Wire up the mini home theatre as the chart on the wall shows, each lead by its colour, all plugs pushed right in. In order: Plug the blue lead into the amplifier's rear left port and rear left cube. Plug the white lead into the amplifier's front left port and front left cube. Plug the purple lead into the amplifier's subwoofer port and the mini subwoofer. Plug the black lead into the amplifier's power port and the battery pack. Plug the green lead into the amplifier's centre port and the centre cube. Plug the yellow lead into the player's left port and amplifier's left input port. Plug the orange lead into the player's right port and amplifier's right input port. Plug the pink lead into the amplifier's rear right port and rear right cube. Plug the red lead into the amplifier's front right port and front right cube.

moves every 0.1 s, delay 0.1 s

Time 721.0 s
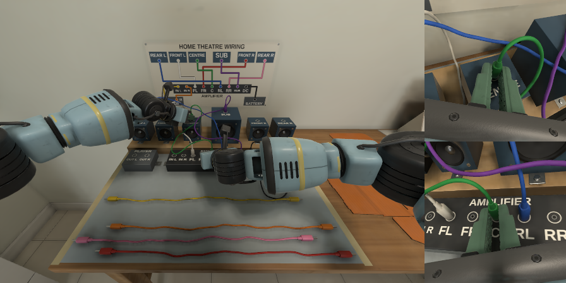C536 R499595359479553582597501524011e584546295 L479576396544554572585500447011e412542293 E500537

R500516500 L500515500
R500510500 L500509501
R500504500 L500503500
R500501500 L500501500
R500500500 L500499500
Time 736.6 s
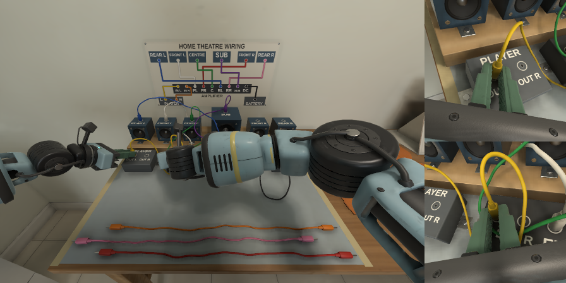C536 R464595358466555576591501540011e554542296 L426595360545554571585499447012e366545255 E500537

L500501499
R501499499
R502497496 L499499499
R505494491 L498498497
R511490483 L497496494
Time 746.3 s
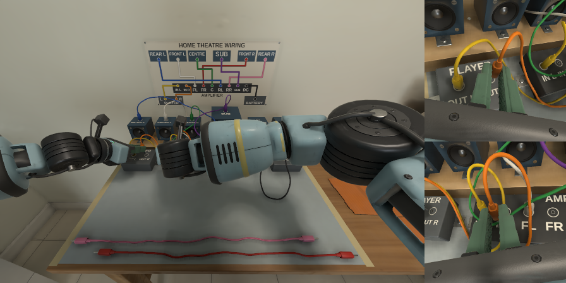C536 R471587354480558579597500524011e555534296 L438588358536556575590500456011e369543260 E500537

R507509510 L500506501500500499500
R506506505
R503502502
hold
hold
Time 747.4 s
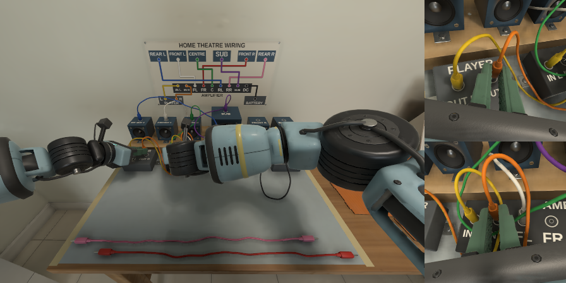C536 R473591358480557580597501525011e556537296 L438592359537555575590499456011e369545261 E500537

R500516500 L500516500
R500519500 L500519500
R500520500 L500521500
R500518500497500499500 L500520500
R500515500 L500516500
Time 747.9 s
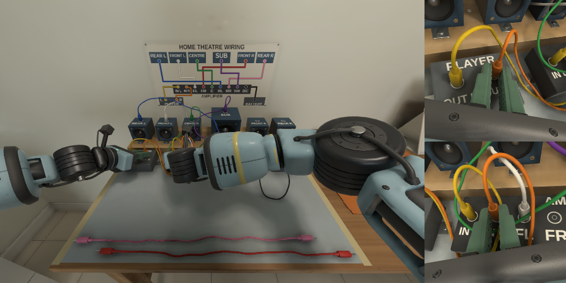C536 R473595359479555581597500524011e555541297 L438596360537553576590500456011e369549261 E500537

R500509500 L499510500
R500503500 L500504500
R500500500 L500501500
R501499500 L500500500
hold
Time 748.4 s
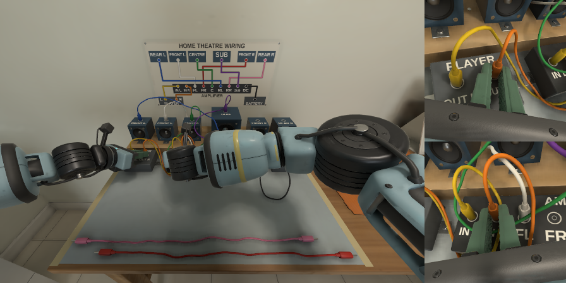C536 R473595358480557580597500524011e555540296 L438595359537555575590499456011e370547261 E500537

hold
R500499500500500500510 L499500499500500500510
R500499500500500500504 L499500499500500500504
hold
hold
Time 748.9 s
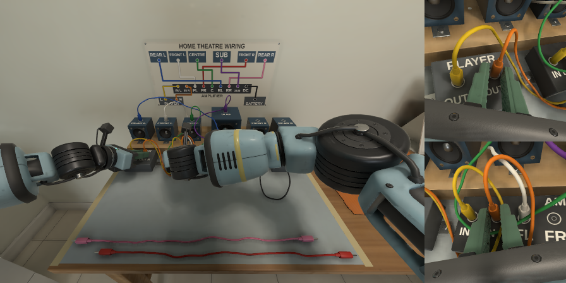C536 R473594358480557579597500525015e556540296 L438595359537555575590499456015e369547261 E500537

R500501500500500500504 L501501500500500500504
hold
L500500500
hold
R501499498
R501497496 L499499498
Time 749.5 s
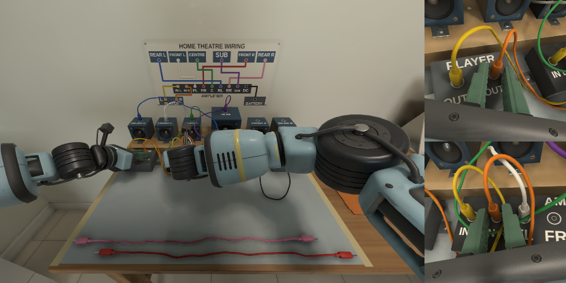C536 R473595358480557579597500525019e556540296 L438595359537555575590499456019e370547261 E500537

R503494492 L498497496
R505491487 L497495493
R508489481497498497500e511483499 L496493490498502503500
R512487475493494492500 L494492487495505509500
R517485471491491489504 L492491484492507513504e498476496
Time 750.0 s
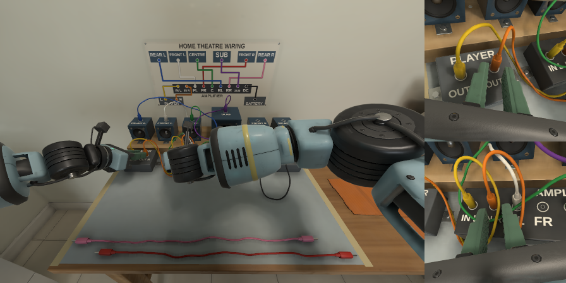C536 R476590351480560577596498527019e559535296 L436593356536558573589501454019e368546258 E500537

R521486468491491488500 L492490480491508513500e497478495
R524488468490490488500e511486497 L491489476491508513500e496482491
R525491468489490488500e523480493 L490490473491508513500
R528491469490490488500e522474490 L489489472492508513500
R530493470490490488500 L489490471492509513500
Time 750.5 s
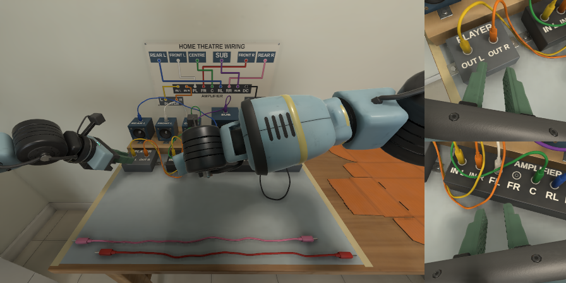C536 R489583334483577562587483546023e571522293 L431587343529577557579514441023e366536254 E500537

R531496472490490488500 L489491471491508513500
R533498474490490487500 L490493471491508514500
R535499475490490487500 L491495470491508514500e499489494
R535500476490490487500 L492496470491507513500
R535501477490490488500e521492490 L493498470492507513500
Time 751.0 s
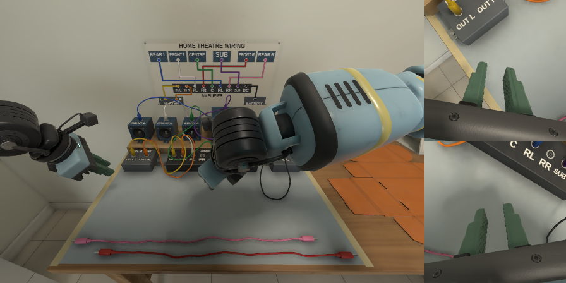C536 R507581319493589545572474565023e585514288 L426582326516590540564521426023e364531249 E500537

R536502478489491488500 L493500470492508513500e499503499
R537503478489491487500 L493501469491508514500e500502501
R537504479490490487500 L494503469491508514500
R537503480490490487500 L496503470492508513500
R537504480490491487500 L496506470492507513500
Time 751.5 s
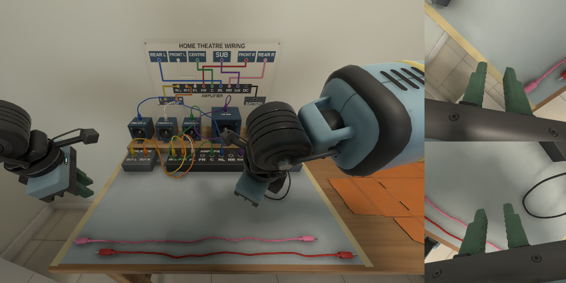C536 R527582307508596527551473581023e597511283 L422583309497597524546523414023e364530248 E500537

R537506481490491488500 L496508471491507513500
R537508481490490488500e516500491 L496511472491508514500
R536509481490490487500e512500493 L497514475492508514500
R535511482491491487500e510503495 L498516479492507513500
R533515484491491487500e508506498 L498518485491507513500
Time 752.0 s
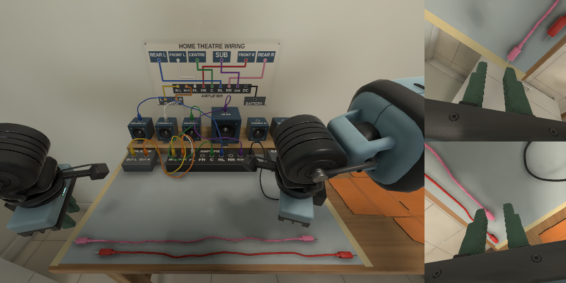C536 R548586297527595513529479593023e605512278 L420589294475596511527518406023e366528251 E500537

R529518485490490488500e504508501 L499518490491508513500
R522519489490490488500e496508506 L500515495491508513500
R515519493490491487500e487508512 L501512498492508512500e523494527
R508516496491491487500e480507515 L501509499492508512500e524490526
R503511498491490488500 L500506500492508513500e523493524
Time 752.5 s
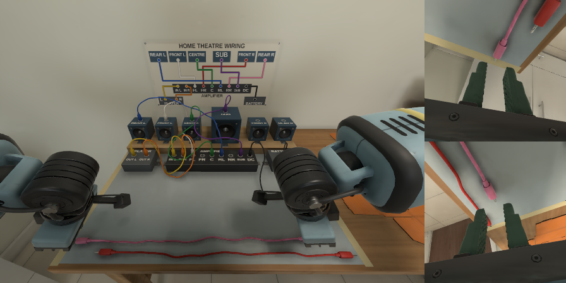C536 R560596291548588503508492599023e605516280 L420597290453588501509506401023e375526264 E500537

R500506500493493491500 L500503500494506510500e519497518
R499502500496497496500
R500500500499499499500 L500500500499500501500
hold
hold
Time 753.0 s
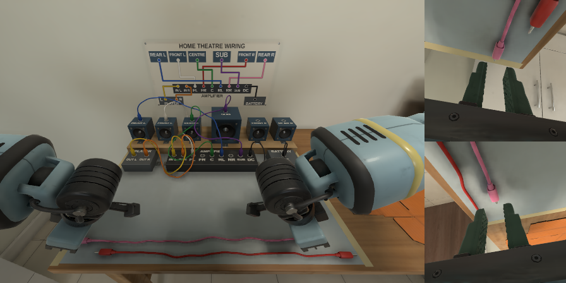C536 R561598290557582500499501600023e598518285 L420598290443582498503499400023e383524272 E500537

R500506501 L500506500
R501511501500499500500 L500512500500501500500
R501513500 L500513500
R500512500 L500511500
R500509500 L501509500
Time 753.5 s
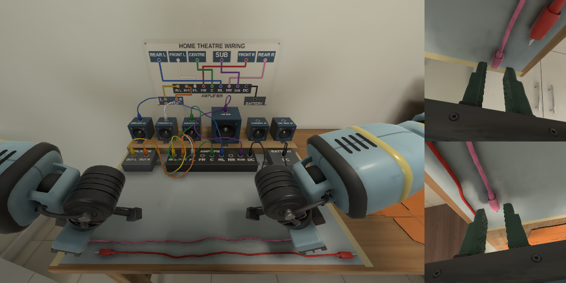C536 R561602290557582501498501600023e598520286 L420603290442582498502499400023e383527273 E500537

R500507500 L501507500
R500505500 L500505500
hold
hold
R500500500500500500477 L500500500500500500477
hold
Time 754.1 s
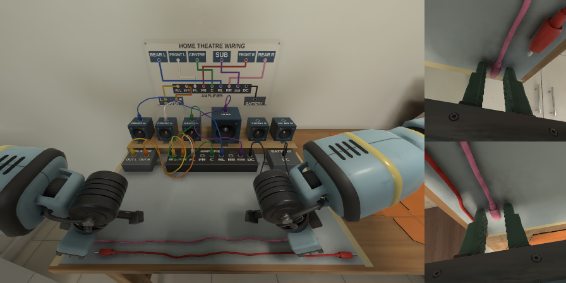C536 R561605291557582501498501600023e597522287 L420606290443582499502499400023e384529274 E500537

hold
hold
hold
hold
hold
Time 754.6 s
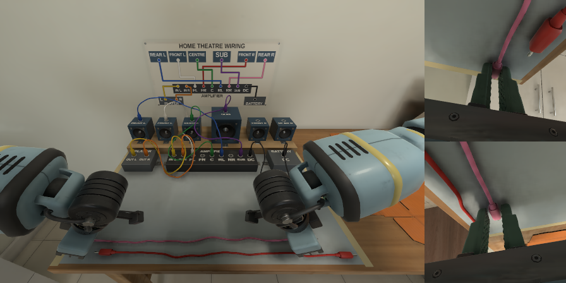C536 R561605291557582501498501600011e597522287 L420606290443582499502499400011e384529274 E500537

hold
R500499500 L500499500
R500496500 L501496500
R499492500501500501500 L502491500501499499500
R498485502504503506500 L507482502504496494500
R498477504506506511500 L512475503508492490500
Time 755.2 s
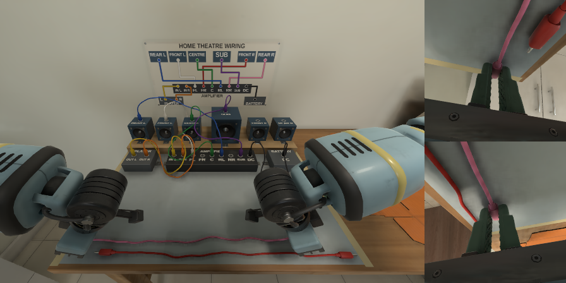C536 R561603291557582501498500600011e598521286 L421604290443582499502500400011e383528274 E500537

R499469507507508514500e529482476 L519471505510490488500e493485488
R499464511507508514500 L525469509510490487500e499483492
R500462515507508514500 L531472512510490487500
R502463519507508514500e529502477 L535477514509490488500
R506467525508508513500e527508480 L538482516509490488500
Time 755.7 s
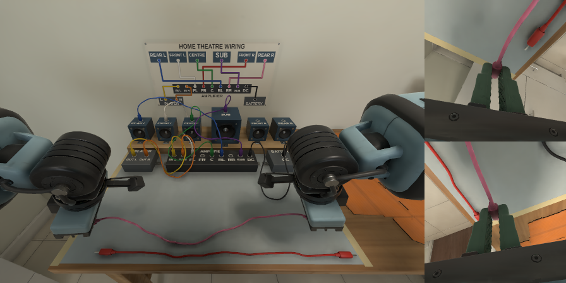C536 R560587296535593506513489598011e613514274 L432589294462592506521515403011e381520269 E500537

R510473530508508513500 L539486518510491487500
R512477533508508513500e521512484 L539489519510491487500
R513480535508508513500e519516487 L540491519510490487500
R515483537507508514500e515514489 L541493520510490487500
R516485538508507514500 L541494520510490487500
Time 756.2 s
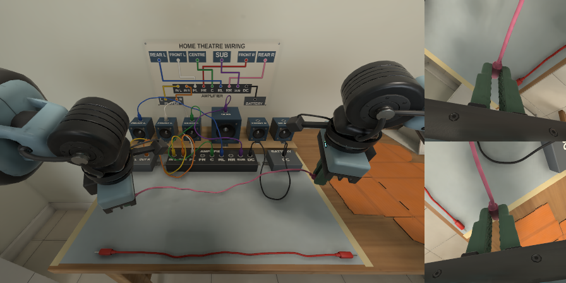C536 R565571312512598516532481593011e625519264 L454581304482597519544525413011e390516275 E500537

R516487538508507513500 L541495520510490487500
R516488538508508513500 L541495520510490487500e520498512
R517490538508508514500 L540496520510491487500e522497511
R517490538508508514500 L540497521510491487500
R516491538508508513500 L540498521510490487500
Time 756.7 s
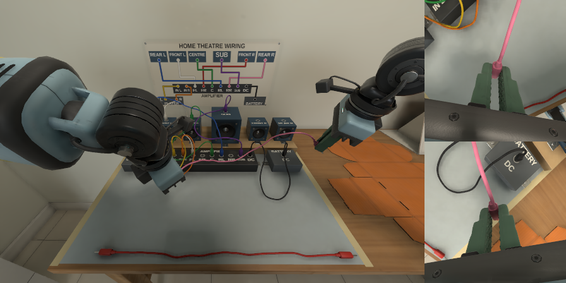C536 R573564333489595530551480584011e630525260 L477578315500594535565527429011e401515282 E500537

R515493540508508513500 L540498522511490487500
R514495541508508514500 L540499524511490488500
R512496541509508514500e498506505 L539502525510490488500
R509500541508508513500 L537504526510490487500
R506503542508508513500 L535506528511490487500
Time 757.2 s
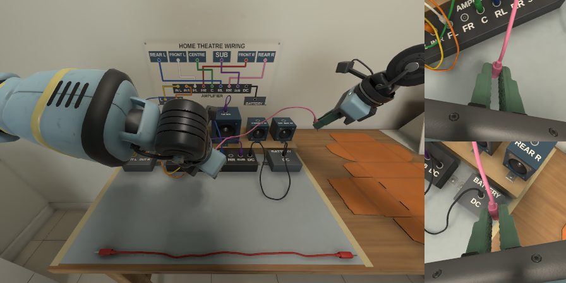C536 R581561356471584546567484572011e630529262 L499577328513583554583521448011e416519289 E500537

R502507541508508514500 L532510530511490487500e528516510
R498511539508508514500 L530514531510490487500
R495513531508508513500 L523515529510490488500
R492513523508508513500 L515515525510490488500
R493510514507507511500 L507512517509492490500
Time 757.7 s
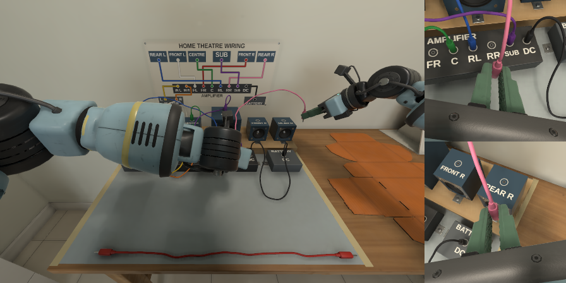C536 R582565377459568561580494559011e626536269 L516583344519567571594508468011e431529295 E500537

R494507508505504508500 L503508510507495493500
R497503503503502504500 L500504505504497497500
L499502502501499499500
hold
hold
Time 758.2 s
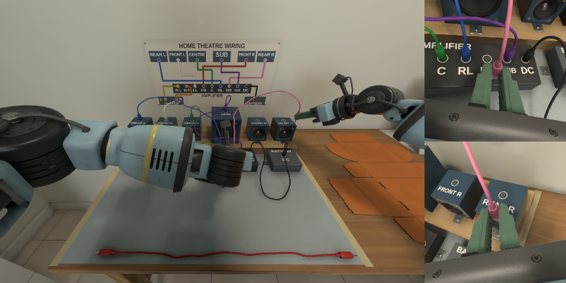C536 R579568381457557570585500553011e627541269 L518587349520558579597500476011e433536296 E500537

L500500500
hold
hold
R496501512 L499500510
R492501524501500501500 L499501519501500500500
